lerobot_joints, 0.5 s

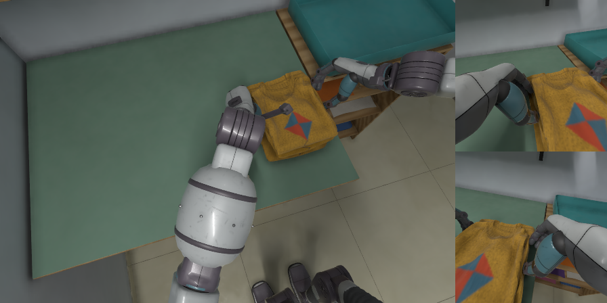R joints 42 59 -63 114 27 -43 81, 587 -189 57, 2 42 -91, 99 -11 -3, 53, tips 22 21 153, 30 95 155, 6 94 155. L joints 19 22 -30 113 16 -66 51, 590 25 56, 1 -43 -90, -100 -9 3, 53, tips 21 -22 153, 29 -95 155, 6 -95 154. Torso joints 553. Base. Camera 259 241 721, 35 -15 -93, -34 -94 2
{"right_j1.pos": 42.4, "right_j2.pos": 59.1, "right_j3.pos": -63.3, "right_j4.pos": 113.7, "right_j5.pos": 27.5, "right_j6.pos": -42.7, "right_j7.pos": 81.0, "right_grip.pos": 44, "right_thumb_x.pos": 21.7, "right_thumb_y.pos": 21.5, "right_thumb_z.pos": 153.3, "right_index_x.pos": 29.5, "right_index_y.pos": 94.7, "right_index_z.pos": 154.9, "right_middle_x.pos": 5.7, "right_middle_y.pos": 94.3, "right_middle_z.pos": 154.7, "left_j1.pos": 19.1, "left_j2.pos": 21.9, "left_j3.pos": -29.7, "left_j4.pos": 112.9, "left_j5.pos": 15.9, "left_j6.pos": -66.5, "left_j7.pos": 51.5, "left_grip.pos": 44, "left_thumb_x.pos": 21.0, "left_thumb_y.pos": -21.5, "left_thumb_z.pos": 153.2, "left_index_x.pos": 29.4, "left_index_y.pos": -94.8, "left_index_z.pos": 154.8, "left_middle_x.pos": 6.1, "left_middle_y.pos": -94.9, "left_middle_z.pos": 154.4, "t1.pos": 553.1, "forward.pos": 0.0, "left.pos": 0.0, "turn_left.pos": 0.0}

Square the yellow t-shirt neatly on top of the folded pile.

{"right_j1.pos": 42.3, "right_j2.pos": 58.8, "right_j3.pos": -63.2, "right_j4.pos": 113.9, "right_j5.pos": 27.0, "right_j6.pos": -43.2, "right_j7.pos": 81.2, "right_grip.pos": 45, "right_thumb_x.pos": 21.6, "right_thumb_y.pos": 20.4, "right_thumb_z.pos": 153.3, "right_index_x.pos": 29.4, "right_index_y.pos": 94.9, "right_index_z.pos": 155.0, "right_middle_x.pos": 5.8, "right_middle_y.pos": 94.4, "right_middle_z.pos": 154.6, "left_j1.pos": 19.3, "left_j2.pos": 21.5, "left_j3.pos": -29.9, "left_j4.pos": 112.8, "left_j5.pos": 15.8, "left_j6.pos": -66.7, "left_j7.pos": 51.5, "left_grip.pos": 44, "left_thumb_x.pos": 21.2, "left_thumb_y.pos": -21.5, "left_thumb_z.pos": 153.2, "left_index_x.pos": 30.4, "left_index_y.pos": -94.4, "left_index_z.pos": 154.4, "left_middle_x.pos": 6.2, "left_middle_y.pos": -94.9, "left_middle_z.pos": 154.4, "t1.pos": 552.9, "forward.pos": 0.1, "left.pos": -0.1, "turn_left.pos": 0.0}
